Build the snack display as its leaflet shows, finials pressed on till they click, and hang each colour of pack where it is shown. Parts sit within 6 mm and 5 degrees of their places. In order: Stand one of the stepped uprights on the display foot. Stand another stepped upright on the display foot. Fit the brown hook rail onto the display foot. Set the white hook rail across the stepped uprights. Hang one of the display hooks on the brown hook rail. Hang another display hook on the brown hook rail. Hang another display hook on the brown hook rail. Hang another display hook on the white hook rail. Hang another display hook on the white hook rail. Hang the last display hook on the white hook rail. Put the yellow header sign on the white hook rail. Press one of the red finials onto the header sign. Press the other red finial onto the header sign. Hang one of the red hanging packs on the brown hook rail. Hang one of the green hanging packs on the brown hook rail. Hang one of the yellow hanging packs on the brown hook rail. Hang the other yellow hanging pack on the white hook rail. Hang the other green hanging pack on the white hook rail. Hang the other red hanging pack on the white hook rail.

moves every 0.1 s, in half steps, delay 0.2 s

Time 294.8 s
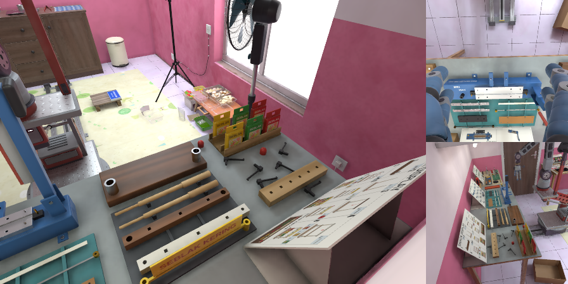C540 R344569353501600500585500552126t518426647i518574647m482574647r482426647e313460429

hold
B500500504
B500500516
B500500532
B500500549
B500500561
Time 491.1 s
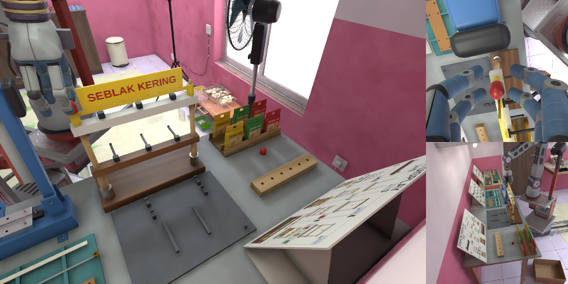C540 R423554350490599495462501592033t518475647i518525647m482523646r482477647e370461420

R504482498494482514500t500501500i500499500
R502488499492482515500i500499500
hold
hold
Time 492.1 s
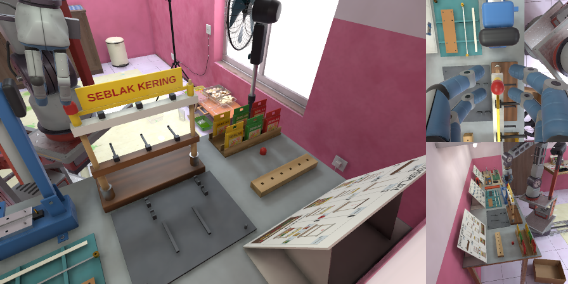C540 R423550349480597488450500586031t518476647i518524647m482523646r482477647e370460418

R500528500
R500528500
R499524503
R500512500
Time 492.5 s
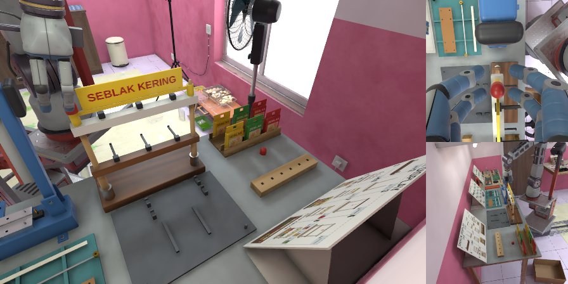C540 R423555349480597488450500586031t518476647i518524647m482523646r482477647e371460417

R500504500
hold
Rt500502500i500498500m500499500r500502500
Rt500505500i500495500m500495500r500505500
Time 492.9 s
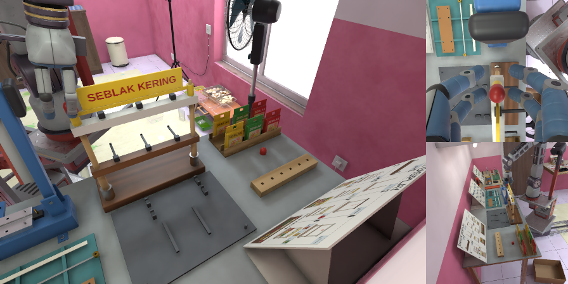C540 R423557350480597488450500586031t518476647i518524647m482523646r482477647e372460417

Rt500505500r500505500
Rt500505500i500495500m500495500r500505500
Rt500505500i500495500m500495500r500505500
Rt500505500i500495500m500495500r500505500
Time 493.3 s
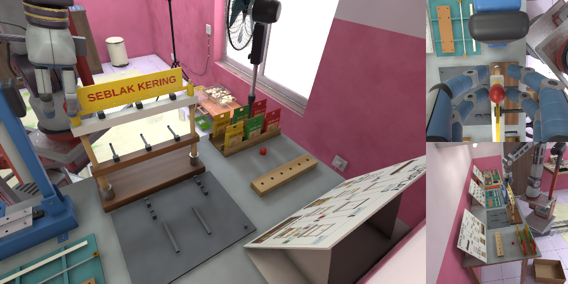C540 R423557350480597488450500586021t518482647i518519647m482519646r482481647e372460417

Rt500505500i500495500m500501500r500500499
Rt500505500i500495500m500501500r500500499
Rt500505500i500495500
Rt500505500i500495500
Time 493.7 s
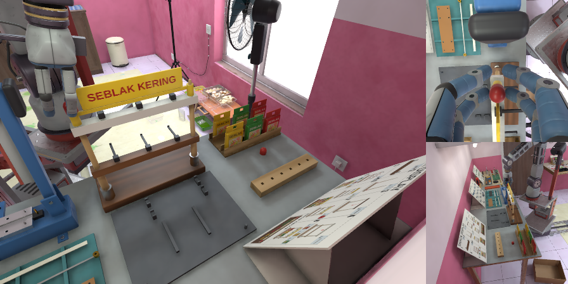C540 R423557350480597488450500586009t518488647i518513647m482519647r482482647e372460417

Rt500505500i500495500
Rt500505500i500495500
Ri500495500
Rt500503498i500495497m500493498r500506498
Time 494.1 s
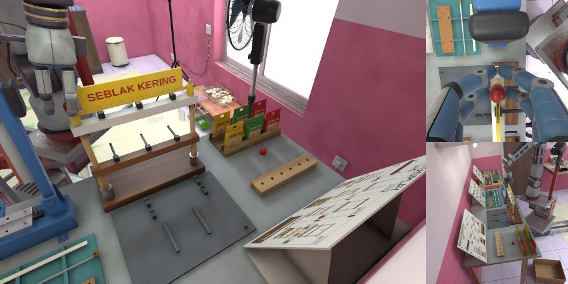C540 R423557350480597488450500586000t518494647i518508647m482519647r482482647e372460417

hold
Ri500496497
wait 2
R500496500
R500494500
R500492500
R500492500
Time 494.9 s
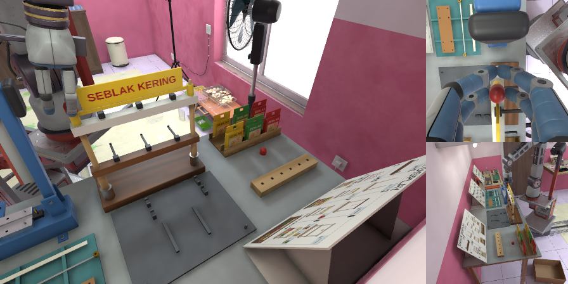C540 R423557350480597488450500586000t518494646i518507646m482518647r482482646e372460417

hold
hold
hold
R500504500
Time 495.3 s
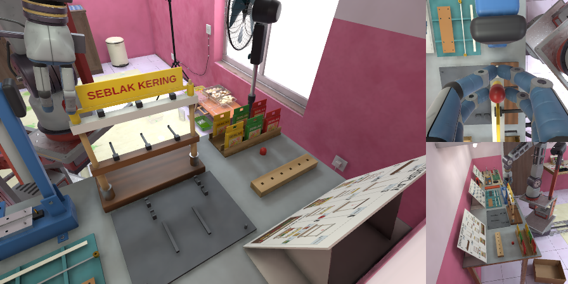C540 R423556350480597488450500586000t518494646i518507646m482518647r482482646e371460417

R500508500
R500508500
R500506500
R500506500
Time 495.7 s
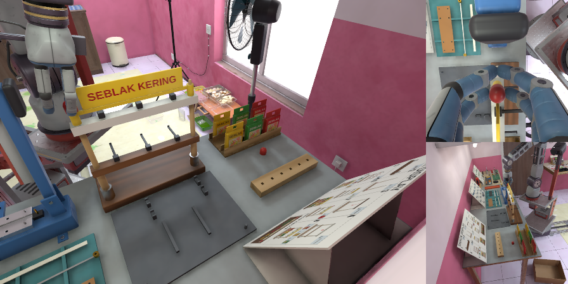C540 R423557349480597488450500586000t518494646i518507646m482518647r482482646e372460417

R500506500
R500506500
hold
hold
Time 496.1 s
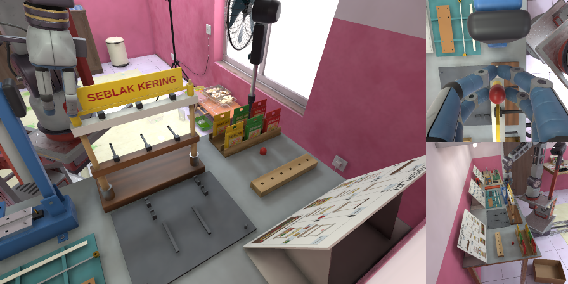C540 R423558349480597488450500586000t518494646i518507646m482517646r482483646e372460416

Rt500502499i500497499r500504499
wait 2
R500506500
hold
R500506500
hold
Ri500496498
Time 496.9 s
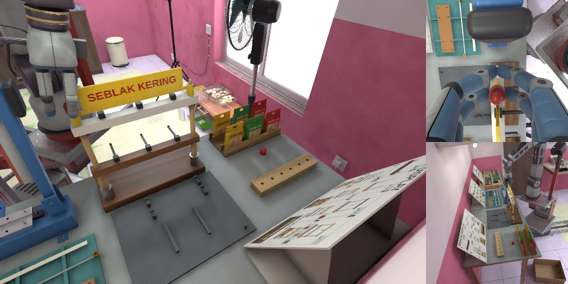C540 R423558349480597488450500586000t518494646i518507646m482517646r482483646e372460416

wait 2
R500500500
R500498500t500499500i500500499m500497499r500503500
Rt500490501i500508501m500502500r500498500
R500498500t500484500i500515501m500506500r500495500
R500488500t500485500i500515501m500506500r500494500
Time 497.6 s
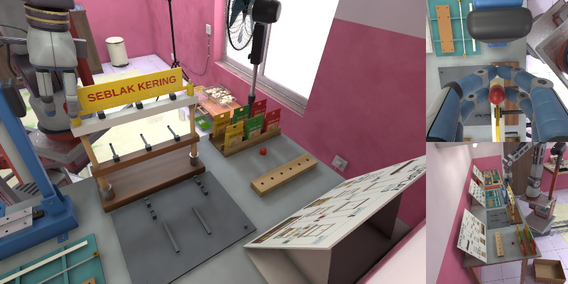C540 R423558349480597488450500586001t518492646i518509646m482518646r482482646e372460416

R500478500
R498472501r500498500
R500472500
R499472498
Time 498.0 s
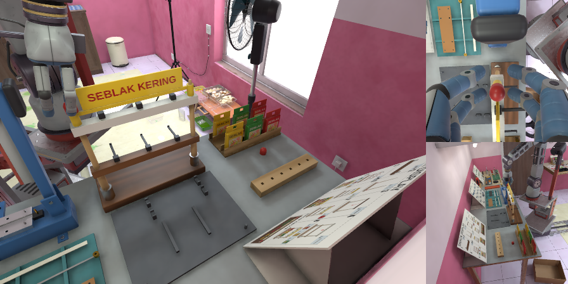C540 R423555350480597488450500586030t518477646i518523647m482523646r482476646e371460417

R500476500
R500484500
R500494500
hold
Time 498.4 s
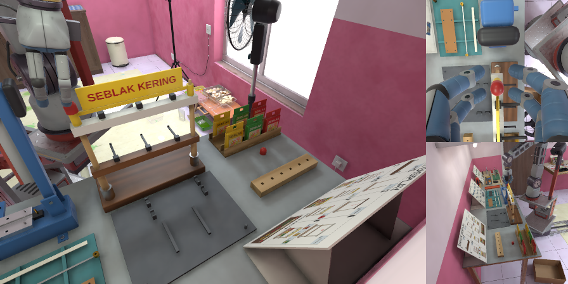C540 R423550350480597488450500586031t518477646i518524647m482524647r482476646e370460419

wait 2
R500508500
R500518500
R500526500
R500528500
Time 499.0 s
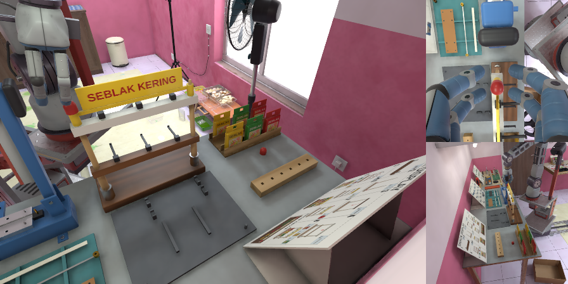C540 R423551349480597488450500586031t518477646i518524647m482524647r482476646e370460418

R501528502
R501522502
R500512500
hold
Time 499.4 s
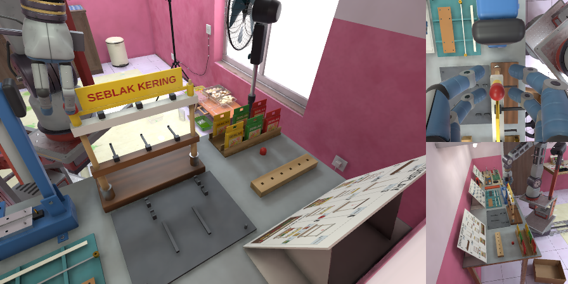C540 R423556350480597488450500586031t518477646i518524647m482524647r482476646e372460417

hold
R500500500t500501500i500498500m500498500r500501500
Rt500504500i500495500m500495500r500504500
hold
Rt500504500i500495500m500495500r500504500
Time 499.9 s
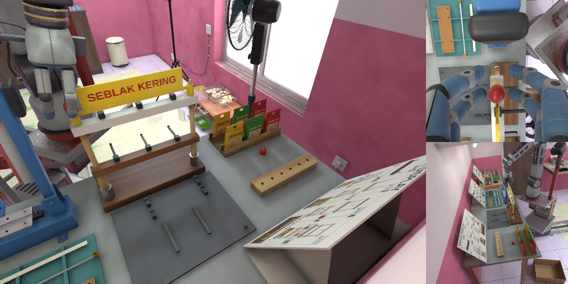C540 R423557350480597488450500586028t518478646i518522647m482522647r482478646e372460417

Rt500504500i500495500m500495500r500504500
Rt500504500i500495500m500495500r500504500
Rt500504500i500495500m500499500r500499500
Rt500504500i500495500r500499500
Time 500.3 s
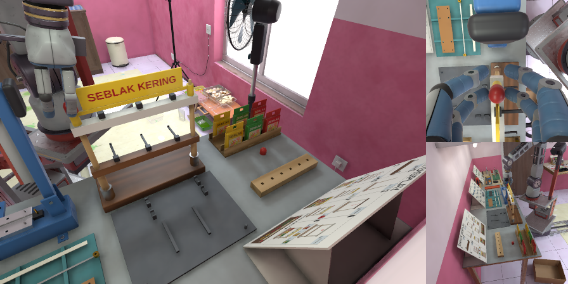C540 R423557350480597488450500586016t518483646i518516647m482517647r482481647e372460417

Rt500504501i500495500
Rt500504501i500495500
Rt500505500i500495500
Rt500506500i500495500
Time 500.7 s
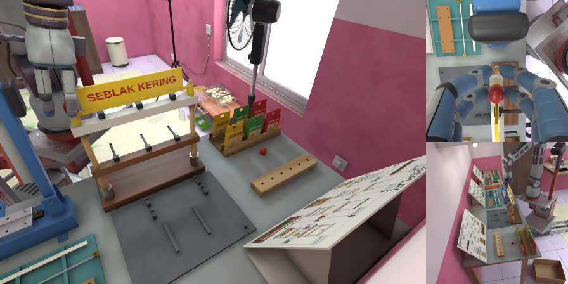C540 R423557350480597488450500586006t518488647i518510647m482517647r482480647e372460417

Rt500506500i500495500
Rt500503498i500495497m500494498r500506498
Rt500506496i500489494m500487495r500513496
Rt500501498i500496497m500494498r500506498
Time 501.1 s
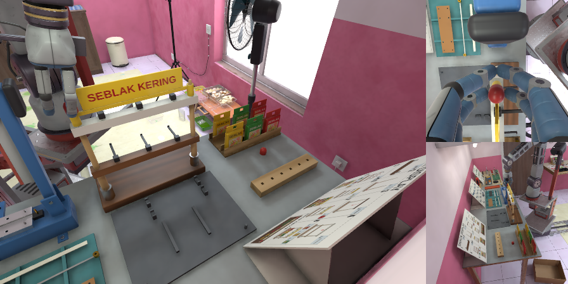C540 R423557350480597488450500586000t518493647i518507647m482517647r482480647e372460417

hold
Ri500498499r500504499
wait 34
R500498500
R500494500
R500492500
R500492500
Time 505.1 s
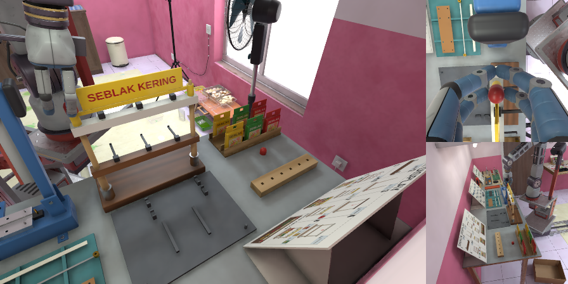C540 R423557350480597488450500586000t518493646i518506646m482516646r482481647e372460417

R500494500
hold
hold
hold
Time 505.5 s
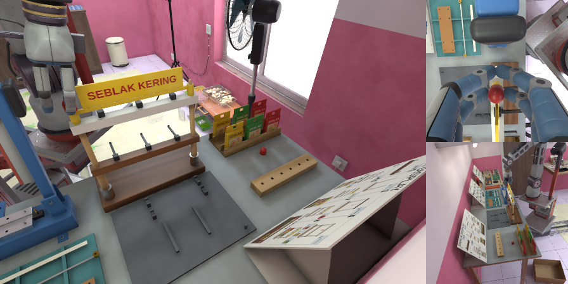C540 R423556350480597488450500586000t518493646i518506646m482516646r482481647e371460417

R500504500
R500508500
R500510500
R500508500
R500506500
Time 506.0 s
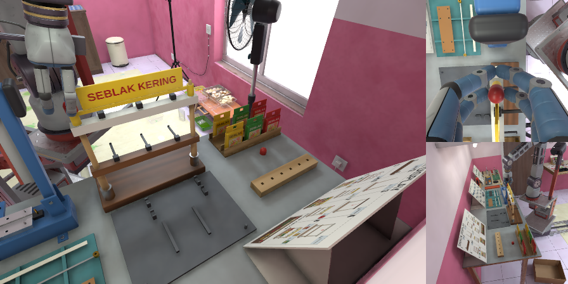C540 R423557349480597488450500586000t518493646i518506646m482516646r482481647e372460417

R500506500
R500506500
Rm500496499
hold
